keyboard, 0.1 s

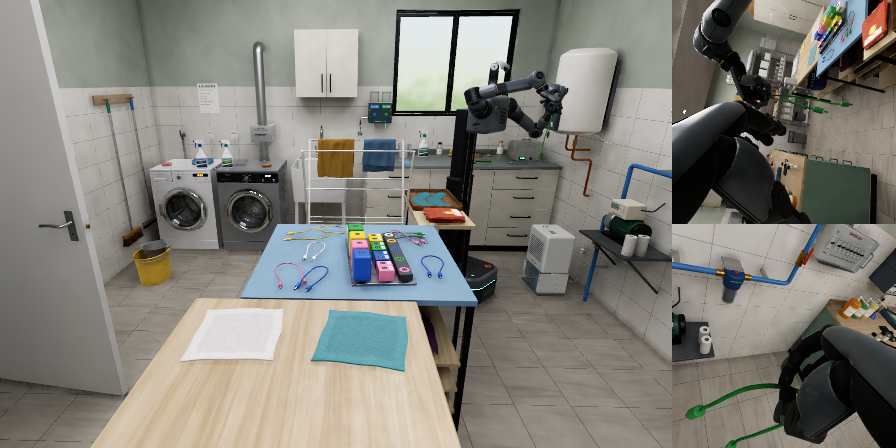R 1239 171 2335, 8 99 12, 69 4 -73, 0, tips 18 46 108, 25 60 108, 6 45 63, -14 43 56. L 1425 172 2615, 27 75 -60, 71 26 65, 96, tips 17 13 122, 29 -106 123, 6 -107 125, -18 -107 121. Base. Camera 736, 0 34 94, 100 0 0

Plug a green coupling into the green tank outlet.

L> x1
